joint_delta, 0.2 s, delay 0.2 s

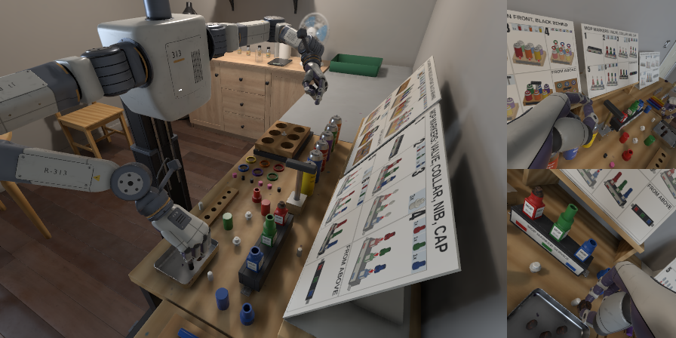R joints 96 97 -125 130 40 -40 51, 400 -374 93, 2 1 -100, 100 9 2, 3, tips 15 33 124, 16 57 126, 6 44 65, -10 42 58, -22 41 52. L joints 91 76 -95 121 121 -33 24, 455 153 285, -26 -72 -64, -94 34 0, 0, tips 33 -78 95, 28 -110 121, 5 -40 64, -9 -38 59, -22 -37 55. Torso joints 779. Base. Camera 684 -635 601, -37 71 -60, 89 46 -1

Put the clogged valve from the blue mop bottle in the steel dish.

R382562510552286461750497t501508498i501492498m500501499r500501499l500500500 L500499500499500500500500t500500500i500500500m500500500r500500499l500500500 B500500500
